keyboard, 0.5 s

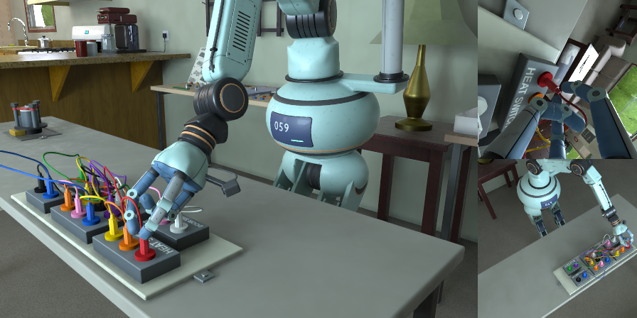R -144 284 583, -44 69 -58, -53 -72 -45, 24, tips 0 28 101, 15 8 147, -14 8 146. Base. Camera 1068, 0 28 96, 100 1 0

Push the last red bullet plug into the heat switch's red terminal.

> d7 r11 w9 x1
